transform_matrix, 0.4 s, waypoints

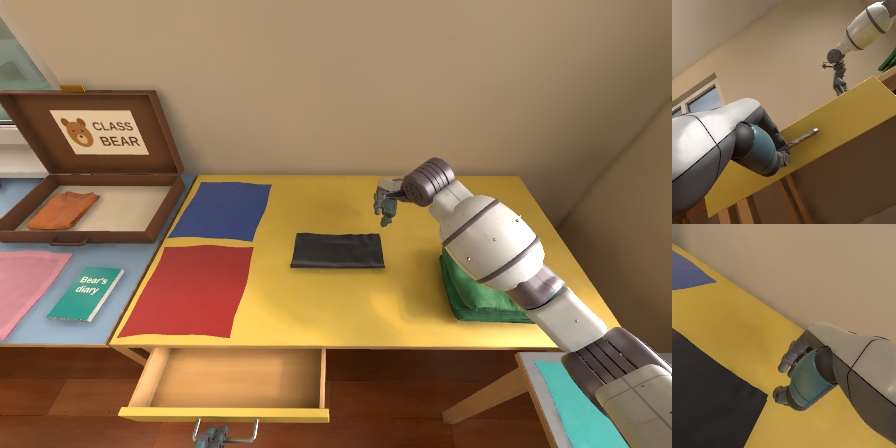R 784 -138 816, -1 10 -99, 99 14 0, 26, tips 21 34 154, 30 81 154, 6 82 155. L 267 248 667, 88 -6 -46, -46 3 -89, 0, tips 19 -54 151, 25 -66 153, 6 -61 153. Base. Head 0 48. Camera 204 0 1422, 67 0 -74, 0 -100 0
right matrix: -0.136 0.991 -0.009 0.784 0.986 0.136 0.101 -0.138 0.101 0.005 -0.995 0.816; gripper: 0.026; thumb: 0.021 0.034 0.154; index: 0.030 0.081 0.154; middle: 0.006 0.082 0.155
left matrix: -0.067 -0.464 0.884 0.267 -0.998 0.028 -0.061 0.248 0.003 -0.886 -0.464 0.667; gripper: 0.000; thumb: 0.019 -0.054 0.151; index: 0.025 -0.066 0.153; middle: 0.006 -0.061 0.153
base: 0.000 0.000 0.000
head: 0.002 0.837

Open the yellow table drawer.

right matrix: -0.136 0.991 -0.008 0.783 0.986 0.136 0.101 -0.138 0.101 0.006 -0.995 0.817; index: 0.030 0.082 0.155
left matrix: -0.068 -0.461 0.885 0.240 -0.998 0.028 -0.062 0.248 0.004 -0.887 -0.462 0.669; thumb: 0.024 -0.081 0.139; index: 0.029 -0.045 0.144; middle: 0.007 -0.055 0.149
head: 0.004 0.837
